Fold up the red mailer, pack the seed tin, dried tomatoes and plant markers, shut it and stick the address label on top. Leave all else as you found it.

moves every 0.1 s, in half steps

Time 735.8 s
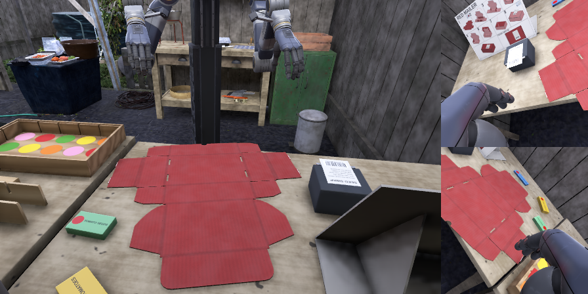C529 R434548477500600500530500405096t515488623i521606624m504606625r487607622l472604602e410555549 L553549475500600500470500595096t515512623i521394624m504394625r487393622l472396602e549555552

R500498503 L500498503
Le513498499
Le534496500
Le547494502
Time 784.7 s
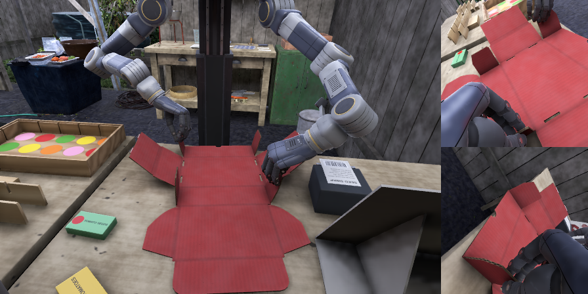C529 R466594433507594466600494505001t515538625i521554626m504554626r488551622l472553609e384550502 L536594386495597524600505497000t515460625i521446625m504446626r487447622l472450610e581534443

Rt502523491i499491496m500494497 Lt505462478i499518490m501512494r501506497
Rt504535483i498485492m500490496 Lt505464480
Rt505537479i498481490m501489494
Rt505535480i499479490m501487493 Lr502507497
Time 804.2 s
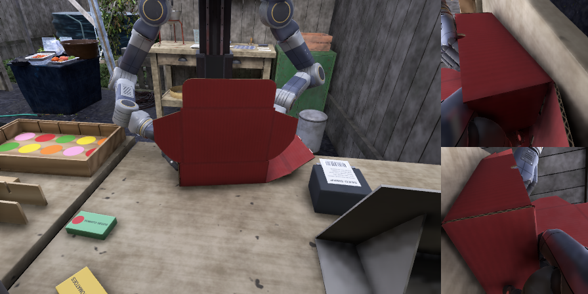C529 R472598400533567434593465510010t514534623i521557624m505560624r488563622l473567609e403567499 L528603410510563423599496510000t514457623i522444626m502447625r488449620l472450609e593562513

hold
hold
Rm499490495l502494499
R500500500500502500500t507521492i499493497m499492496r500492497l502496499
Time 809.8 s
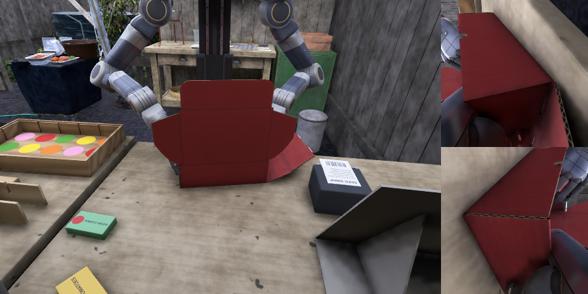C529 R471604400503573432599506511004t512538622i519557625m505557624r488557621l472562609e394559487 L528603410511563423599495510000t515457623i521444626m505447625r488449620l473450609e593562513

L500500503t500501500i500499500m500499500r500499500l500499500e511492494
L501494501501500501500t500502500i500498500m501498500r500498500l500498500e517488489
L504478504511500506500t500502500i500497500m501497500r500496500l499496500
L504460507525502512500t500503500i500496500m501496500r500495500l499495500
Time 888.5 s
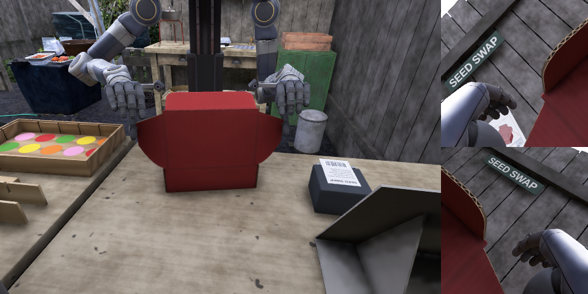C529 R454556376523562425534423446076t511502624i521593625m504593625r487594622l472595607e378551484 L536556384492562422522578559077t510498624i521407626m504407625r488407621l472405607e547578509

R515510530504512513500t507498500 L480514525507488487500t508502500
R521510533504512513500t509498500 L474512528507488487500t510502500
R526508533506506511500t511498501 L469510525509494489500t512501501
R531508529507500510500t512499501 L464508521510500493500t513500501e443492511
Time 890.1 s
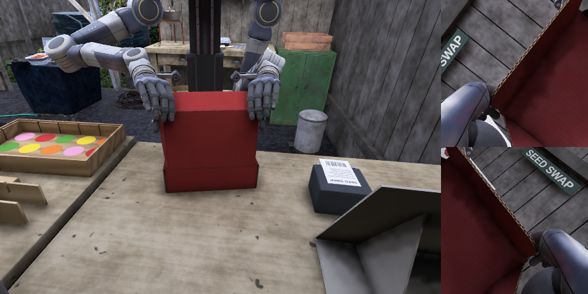C529 R464560388513577437549440437078t516500625i521593625m504593625r487594622l472595607e372536470 L523560394500577436536560572078t516499624i521406625m504407625r488407621l472405607e525577510

hold
R503500500503498497500t500502500 L499500501503502503500
R506500500509490494500t500501500i500497500m500499500r500495500l500495502 L497500500508510506500t500499501
R507500502513484493500t501506501i500495501m500497501r500493500l500494502 L496500499511516509500e436482454
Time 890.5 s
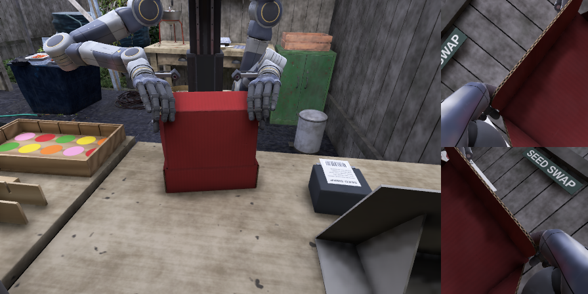C529 R464560388515578439550441437078t514500625i521593625m504593625r487594622l472595607e371533469 L523560394498578437536559572078t515500624i521406625m504407625r488407621l472405607e523576507

R508500500513484493500t501509501i500493501m500496501 L496498499511516509500e376456436
R508500503513484493500t501507501i500495501 L493498501506510506500e350430434
R510500504513484493500t501504500m500499500r500498500 L493500504503506503500i501502500m500501500r500504500l500504501e399442459
R511500506511484494500t501499500i501498500m500501500 Lt501493501i500504501m500502500r500506500l500505502e463474485
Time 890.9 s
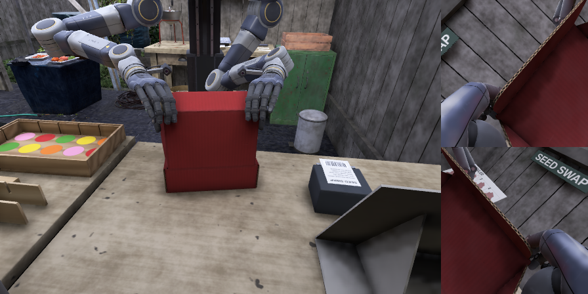C529 R466560388528582451555444437070t514505625i520590626m504589626r487587622l472589609e368522466 L521560394487581443540557572079t514501625i521407625m504407625r488407621l472406607e499566495

R513500504510486496500t501498500i501499500 Lt501489501i500506501m500503500r500505500
Rt501497500i501500500 Lt501488501m500503500
Rr500499500l500498500 Li500505500
Lt502496500i500504500r500501500l500502500
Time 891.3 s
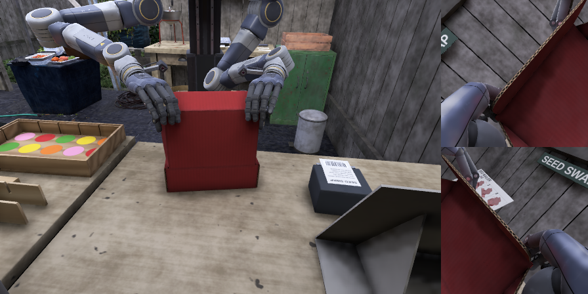C529 R467560389532584456557446438074t513501625i520589626m504590626r487586622l472588609e368516464 L521560394487581443540557572069t514494625i521410626m504410625r488412621l472410609e498565495

Rl500499500 Lt502499500i500503500r500502500
Lt502501500i500501500
R501500501499502501500 L501500501500498500500t502502500i501500500m500499500
R494500500490512504500t502501500i500503500m500502500r500508500l500504499 L508500500493490498500t501502500
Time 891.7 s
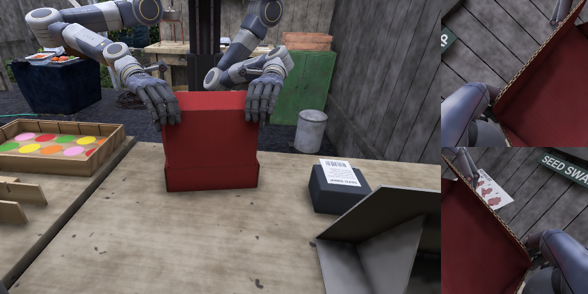C529 R467560389532584456557446438074t513501625i521589626m504590626r487586622l472587609e368517464 L521560394488581443540557572070t514496625i521410626m504410625r488414621l472412609e498565495

R483498497480524505500l500508498 L517498497486484497500r500501500l500501500
R479498495476528504500t502499500i500504500m500503500 L523496497483480494500t501501500i500497500m500498500r500492500l500493498
R480498494476528504500t502498499 L525496498483480494500t501503499m500497500r500492500l501495499
R479498493476528504500e536594546 L525496498483480497500t501504499
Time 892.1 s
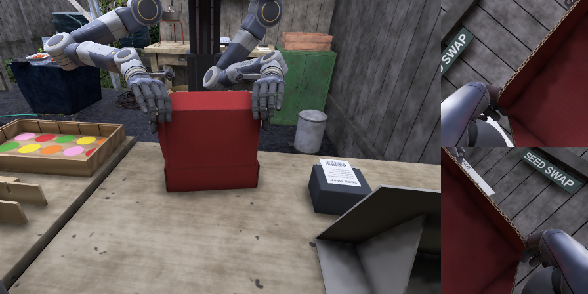C529 R463560387521578440549439438076t514501625i521593626m504593626r487593622l472595607e372538474 L525560393497575434533563571074t514497625i522409626m504409625r488410622l472408608e497565503

R476496493479526504500e536578546 L530496496484482498500l500499499
R466494494484518501500e521548547 L537494498487488498500t502502500
R458490494489508497500e502520548 L547492502490492501500
R452488494492504494500e494506548 L552488505491496506500t501500500
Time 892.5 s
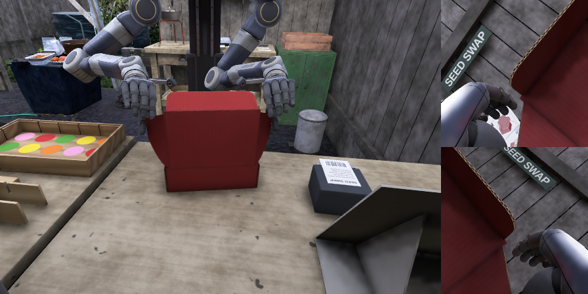C529 R454558384510568427539430440079t516500624i521593626m504593626r487593622l472595607e376549484 L534558392506568427526570567079t516501624i521407626m504407625r488406621l473409608e499567505

R453488495493502493500t499500501e494500542 L549488505493498507500t500499500e544524493
R472494500e495500527 L531494503
Rt499501500 L511498503499500501500t499499500
R501498501
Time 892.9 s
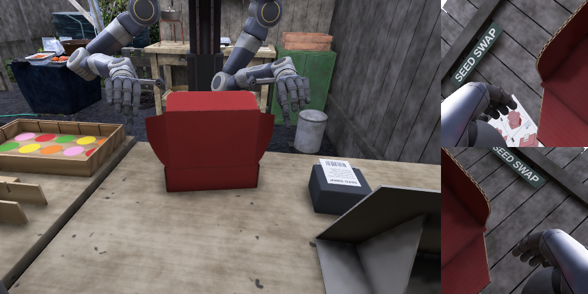C529 R448557383511565425536427442079t515500625i521593626m504593626r487593622l472595607e375549490 L540557393504566425523573565078t516500624i521407626m504407625r488406621l473409608e505570504

hold
L503500503497502500500
R497496500 L508504509489512494500e559524526
R493492498 L514506514480524491500e587534535
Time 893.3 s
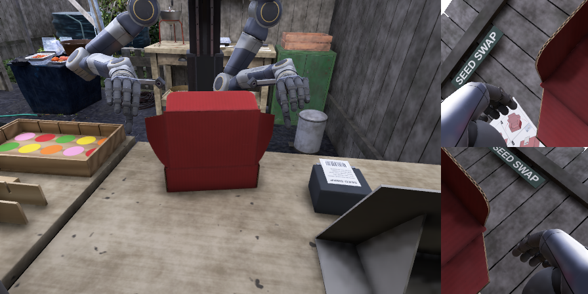C529 R447556383511565425536427442078t515501624i521593626m504593626r487593622l472595607e375548490 L541557393502563422527575561078t515500624i521407626m504407625r488406621l473409608e510572507

R492490497 L521506516476528490500
R492492497 L521506516475528488500
R489494497 L518504516475530488500
R489492497 L518504516475530491500
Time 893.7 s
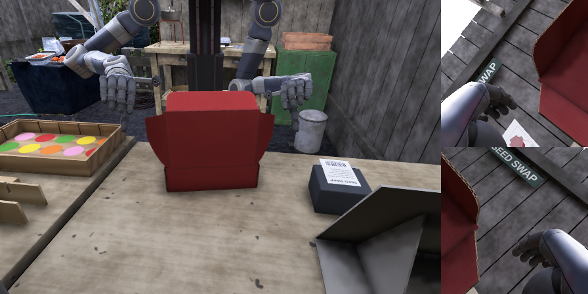C529 R445555382511565425536427442078t515501624i521593626m504593626r487593622l472595607e373546490 L544558396489548413545581538078t515500624i521407626m504407625r488406621l473409608e525577510

R490490498 L521506516475528491500
R492492500 L520506514475528488500
R490492498 L520504514475530488500
R492492497 L518504513477528491500e588494495
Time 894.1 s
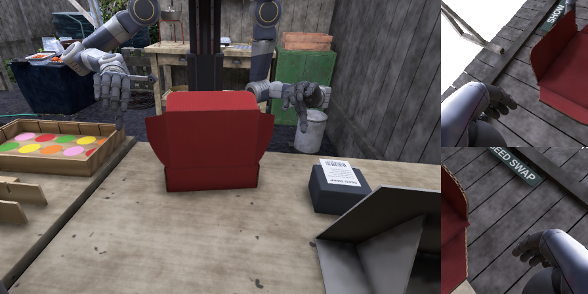C529 R443554381511565425536427442078t515501624i521593626m504593626r487593622l472595607e371544490 L547558398475534409556581515078t515500624i521407626m504407625r488406621l473409608e543578511

R496494499 L511502509486516494500e550494494
Le517498497
hold
L499498501500500500500
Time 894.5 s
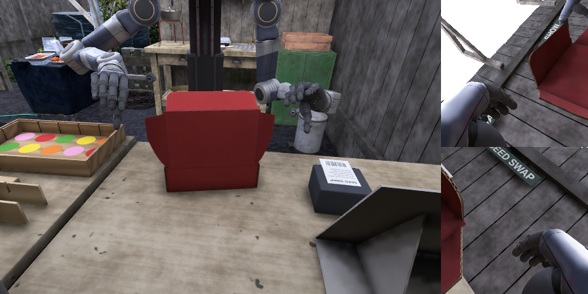C529 R442553381511565425536427442078t515501624i521593626m504593626r487593622l472595607e371543490 L549559399467527410560580502078t515500624i521407626m504407625r488406621l473409608e550577510

hold
hold
hold
R499500501
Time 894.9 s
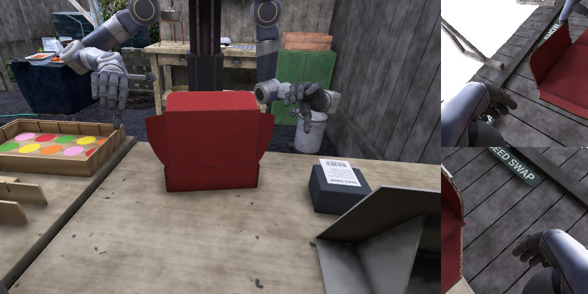C529 R442553381511565425536427442078t515501624i521593626m504593626r487593622l472595607e371543490 L549559399467528410560580502078t515500624i521407626m504407625r488406621l473409608e550577510

hold
L503498503
hold
hold
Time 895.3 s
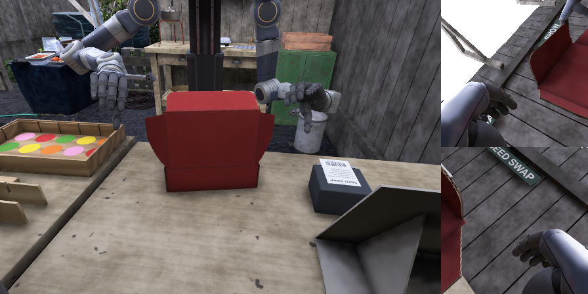C529 R442553381511565425536427442078t515501624i521593626m504593626r487593622l472595607e371543490 L549559399467528410560580502078t515500624i521407626m504407625r488406621l473409608e550577510

L500500503
R500504503 L500504503
R500516503e500516500 L500516503e499516499
R500530503e499532499 L501530501e501534499
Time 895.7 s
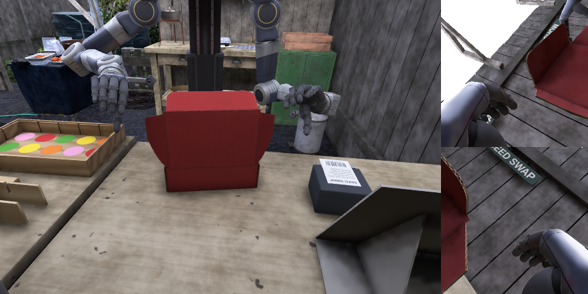C529 R442556381511565425536427442078t515501624i521593626m504593626r487593622l472595607e371544490 L549561400467527410560580502078t515500624i521407626m504407625r488406621l473409608e549578510

R501544501e501544499 L500544500e501542499
R501550501e507552504 L499552501e499542499
R500546503e504548504 L500548503e500542500
R500540503e500542500 L500540503e501542499
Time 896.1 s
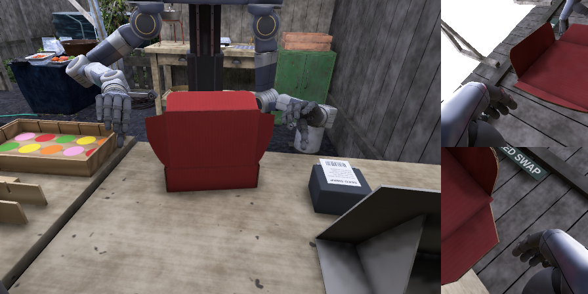C529 R442566381511565425536427442078t515501624i521593626m504593626r487593622l472595607e372555491 L549572399467527410560580502078t515500624i521407626m504407625r488406621l473409608e549588510

R500538503e499540499 L500538503e501540499
R500534503e497536497 L500534503e503540500
R501524501e492524491 L501524501e507538499
R501508501
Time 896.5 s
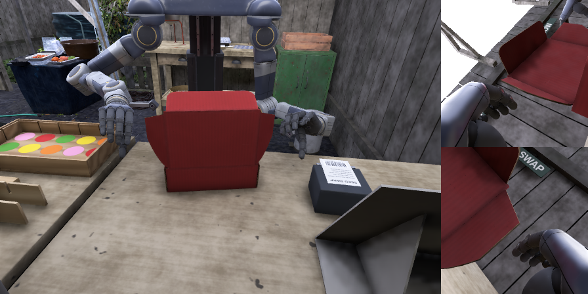C529 R442573381511565425536427442078t515501624i521593626m504593626r487593622l472595607e371563490 L549579399466528410560580502078t515500624i521407626m504407625r488406621l473409608e550597510

hold
hold
hold
hold
hold
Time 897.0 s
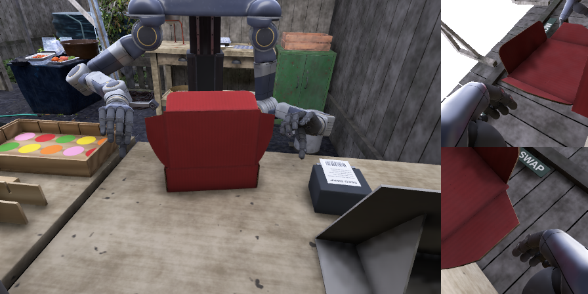C529 R442573381511565425536427442078t515501624i521593626m504593626r487593622l472595607e371563490 L549579399467528410560580502078t515500624i521407626m504407625r488406621l473409608e550597510

Re514524509
Re525542517
Re529542519
Re529536516
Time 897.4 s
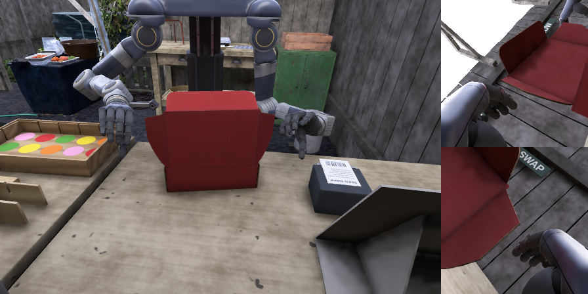C529 R442573381511565425536427442078t515501624i521593626m504593626r487593622l472595607e375569493 L549579399467528410560580502078t515500624i521407626m504407625r488406621l473409608e550597510

Re530536513
Re531534512
Re532532513
Re534532512
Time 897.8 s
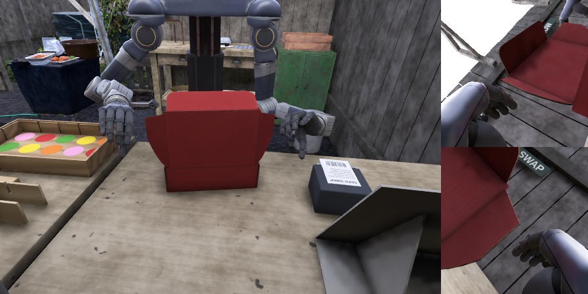C529 R442573381511565425536427442078t515501624i521593626m504593626r487593622l472595607e382577496 L549579399467528410560580502078t515500624i521407626m504407625r488406621l473409608e550597510

Re527526507
hold
hold
R504482504 L512464480514494500500
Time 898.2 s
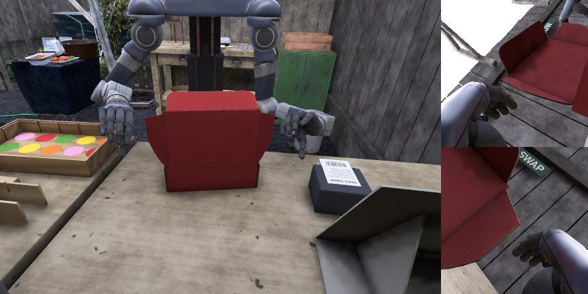C529 R442573381511565425536427442078t515501624i521593626m504593626r487593622l472595607e385580497 L549579399467528410560580502078t515500624i521407626m504407625r488406621l473409608e550597510

R508466506499500499500 L526428458530486499500
R511460509496500499500 L530414451535482499500
R513460507 L529416452534480500500e621452469
R511462506497500500500 L520422458530480502500e612444469
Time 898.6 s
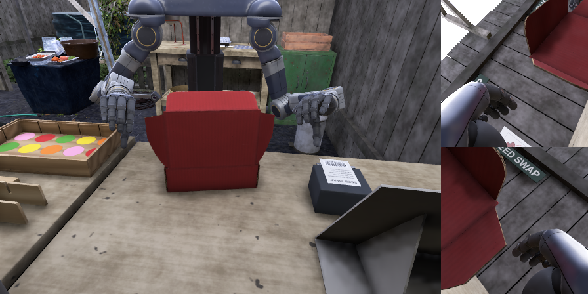C529 R444565382512564424536426443078t515501624i521593626m504593626r487593622l472595607e385580494 L555563389477550416559576529078t515500624i521407626m504407625r488406621l473409608e572590505

R511468506 L509434469527478505500e590446469
R511474506497500500500 L490452484521474507500e553464479
R514478506 L473470498514472509500e514488489
R514484506499500499500 L453490515507470510500
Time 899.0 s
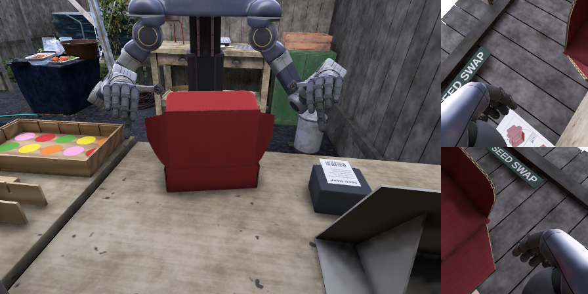C529 R447559383512563423536425444078t515501624i521593626m504593626r487593622l472595607e385580491 L555554385489563423548571551078t515500624i521407626m504407625r488406621l473409608e584582500

R517490506 L437506527503468514500
R515492504 L430516534500466514500
R515494504 L432520536498466513500
R511496503 L457514525498476507500
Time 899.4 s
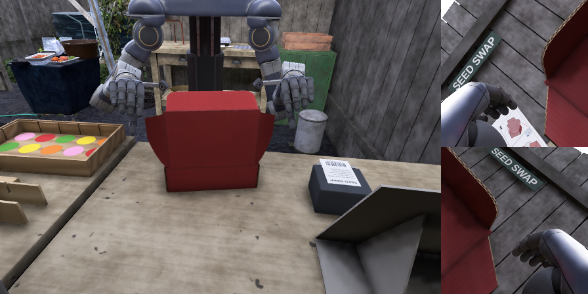C529 R450557383512563423536425444078t515501624i521593626m504593626r487593622l472595607e388582488 L540556391501563422526575561078t515500624i521407626m504407625r488406621l473409608e558595504

hold
hold
hold
L503500503
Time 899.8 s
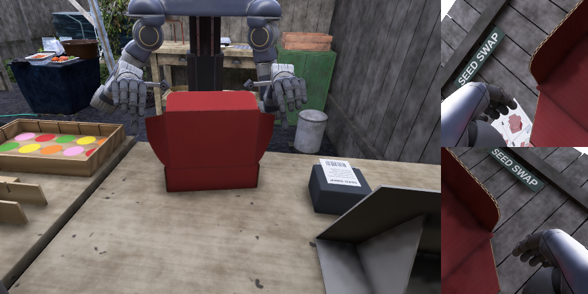C529 R451557383512563423536425444078t515501624i521593626m504593626r487593622l472595607e389582488 L539557392504562422523575561078t515500624i521407626m504407625r488406621l473409608e553596505

hold
hold
R499498501
hold
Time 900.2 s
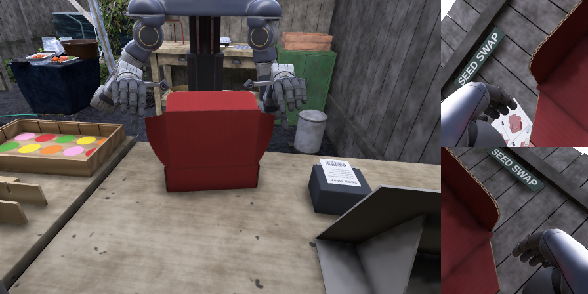C529 R451557383512563423535425444078t515501624i521593626m504593626r487593622l472595607e388582488 L539557393504562422524575562078t515500624i521407626m504407625r488406621l473409608e553597505

hold
hold
R513502502 L489500494500502500500
R527504502499502501500 L476502487
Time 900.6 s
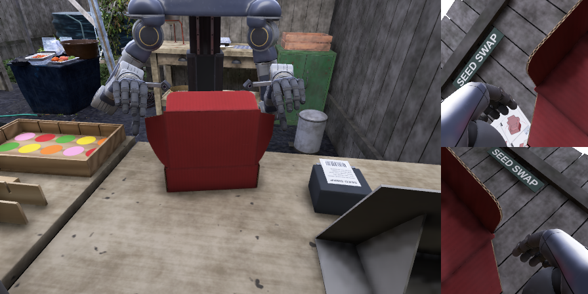C529 R452558383512563423536425444078t515501624i521593626m504593626r487593622l472595607e389582487 L537557391504563422524575561078t515500624i521407626m504407625r488406621l473409608e554596504

R531504503500502503500 L470504490501502499500
R530502510503502503500 L472504500503504497500
R527502519506500506500 L472502511506504494500
R525504523508496509500 L470502518510504493500
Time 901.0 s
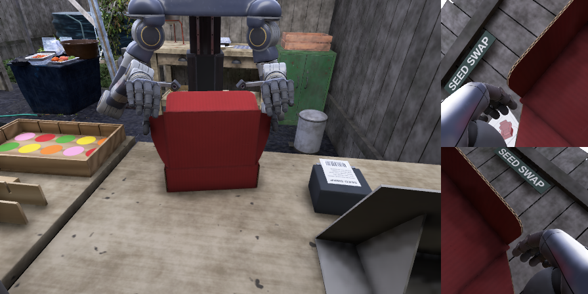C529 R458558385509565424537427442078t514500624i521593626m504593626r487593622l472595607e395585484 L532558391504565424527573563078t514500624i521407626m504407625r488406621l473409608e555596501

R528504520514492509500t502500501 L470504515514508495500
R529504516520486506500 L470504512520514497500
R527504510521482502500 L473504507521518502500t501499500
R521502507521478499500t503501500 L477502503521522505500
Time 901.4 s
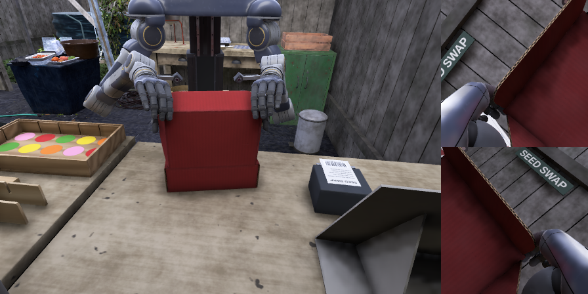C529 R464560389514576436547438437080t514499625i520594626m504593626r487593622l472595607e389579475 L524560394497575434536562570078t514500624i521407626m504407625r488406621l473409608e564593494

R518500504523476495500 L484500501521524510500t502499501
R517500503523474492500 L489498500521526513500
R516500502523472489500i502498500 L490498498521526513500
R514500500524472488500 L489500497521526516500t502497501e543466469
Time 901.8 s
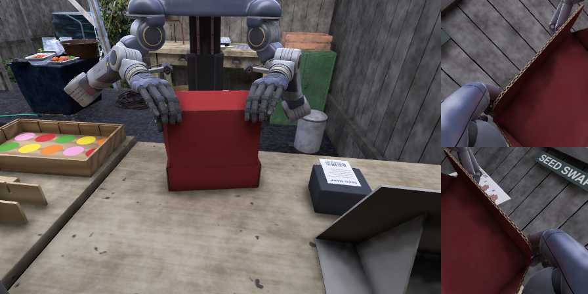C529 R467560389528583452555445437080t515498624i520594625m504593626r487593622l472595607e379566469 L521560394481583448544555571081t514502624i521407625m504407625r488406621l473409608e574586485

R513500502523474486500t502503500i502498500 L486502500520528517500t502496501
R514502503520474486500 L487502501520528517500t503495501
R515504504519472485500t502505500 L486504503517528517500t503494500
R517504506514470486500t502506501 L486504503513528516500i500499500
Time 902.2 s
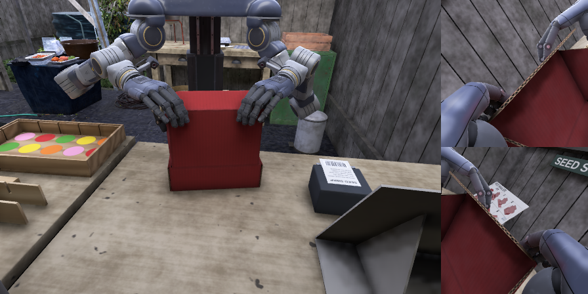C529 R471561390546585475563449442080t515498624i521593625m504593626r487593622l472595607e375558466 L518561394459585468553551568079t515501624i521407625m504407625r488406621l473409608e580580481

R515504507504468487500 L484506504503530514500t503494500
R515508510496468487500t501506501 L486506505493532513500
R514512514490466487500 L487508510489532511500
R514514517487466490500 L489512514484532510500t501495500i500501500
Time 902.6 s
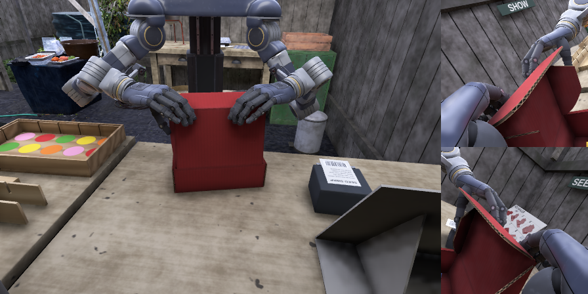C529 R474563392559580485570441461079t516499624i521593625m504593626r487593622l472595607e380564465 L514563396445580476563559551078t516499624i521406626m504407625r488406621l473409608e579581480

R510516521486468491500t500506500e525532500 L491516517484530507500
R508512517492480494500 L496512513490518504500t500497501
Rt499506501 L497504506497506503500
R506504506499498501500 Lt499499501
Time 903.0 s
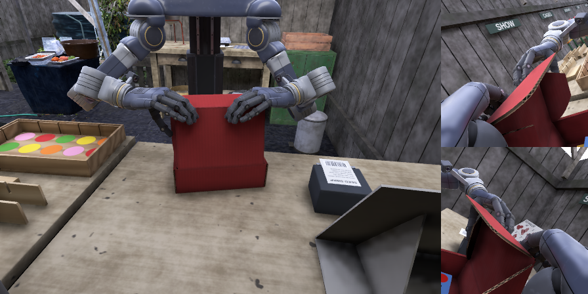C529 R474564394563577488572437471078t516500624i521594625m504593626r487593622l472595607e383568465 L513564397440577478567563540076t517498625i521407625m504407625r488406621l473409608e577582480

Lt499498500
R501498501500500500500i502498501 L501500501500500500500t498498500
hold
Rt498505500 Lt498499500
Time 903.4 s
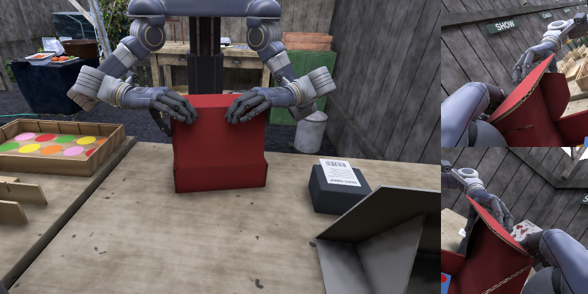C529 R474563393563577488572437471078t516501625i522593626m504593626r487593622l472595607e383568465 L513564397440577478567563540076t516498625i521407625m504407625r488406621l473409608e577582480

R503502506i501498500
Lt498500500
hold
R506508511496492499500t499504500 L498504507496506501500t497500500
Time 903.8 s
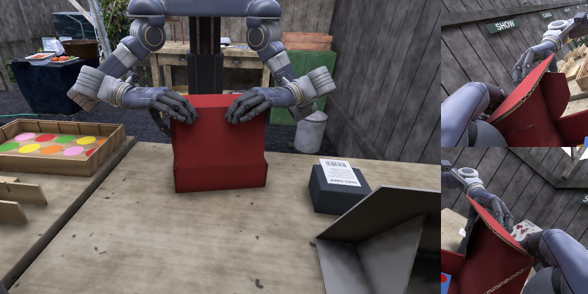C529 R474564394563577488572436472077t515501624i522593625m504593626r487593622l472595607e383568465 L513564398440577478567563539077t516499625i521407625m504407625r488406621l473408608e577582480

R510526530487474498500 L495520521486524500500
R512538541482462501500i500499500 L493532530480536497500t497500500
R512538536483466508500 L491532528485532493500
R511538531489474514500t500502501i501496501e502494487 L490530527490526487500
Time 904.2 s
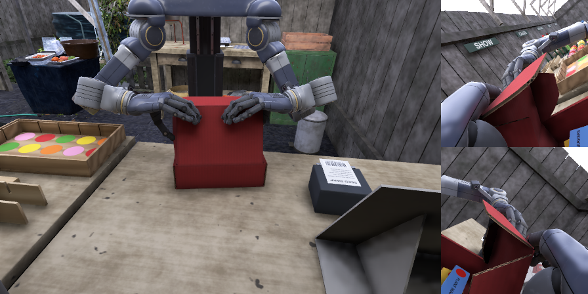C529 R475569400564576493576435495077t514504624i518598624m504593626r487593622l472595607e387571465 L512569403438576482574565518080t515499625i518401624m504407625r488406621l473408608e576583480

R511538531490478518500t500500501e496488487 L488532528493522482500
R515544536490480521500i505490503e497490489 L483540531496520479500t497500500i505509502
R514542531491484523500t500499500i504489502 L485546528496516476500i505512503
R514550534494486525500i506486503 L484554532495514474500i507516504
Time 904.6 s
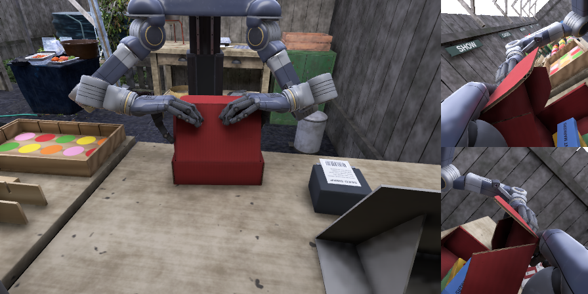C529 R475572403559580493581441505081t514503625i514603623m503594626r487593622l472595607e385569463 L512571405443581485580559511084t515499625i515394621m503406625r488406621l473408608e578581478

R508552537497488525500t501498500i508482504 L487558535495512474500i508520505
R494540528500494520500i508482504 L502560528496506476500i507524505
R506488492499502496500i508480503e503500494 L504496493499496504500i505527506
Ri507478503 L499498496499502504500i505529505
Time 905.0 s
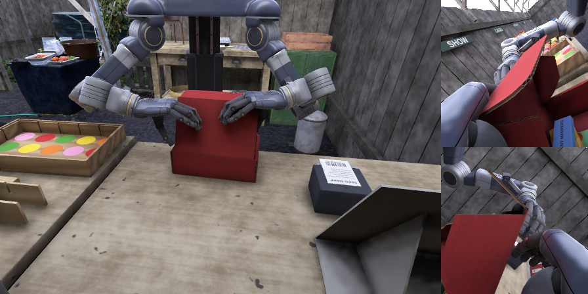C529 R475574405557582493582443506074t515501625i522586626m504594626r487594622l472595607e385570465 L512571408446583489582555512079t515502624i522409626m504406625r488406621l473408608e579580477

Ri503494500 Li502523503
Rt500499499i499507499 Li501513501
Ri498511499 L500506506t497497500i501512501
R484498504 Li501511500
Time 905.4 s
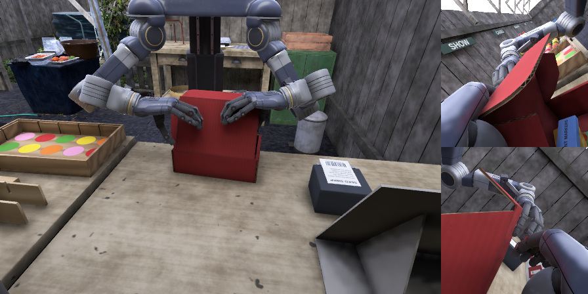C529 R475574405556583493583445507077t515500624i522591626m504594626r487593622l472595607e385569464 L512571408446583488583555510077t515501624i522412627m504406625r488406621l473408608e578580478

R452492508501502499500 Lt497497499i501510500
R429486513503506497500 Li500508500
R435484519506508497500e478502544 Li500508500
R453486521509512494500e484504544 L501506504499502499500t497497500i500507500
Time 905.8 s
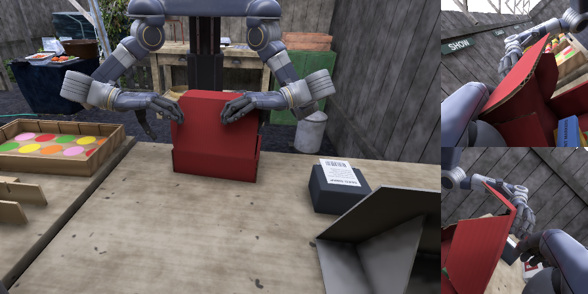C529 R461571407557582493582443501078t515500624i521593625m504594626r487593622l472595607e381570471 L512571408446583488583555510076t515500624i522412627m504406625r488406621l473408608e578580478

R473490518513518490500 Li500506499
R488492520516524487500 Li500505499
R497492523516526487500 Li500504500
R501492524516526487500 Li500503500
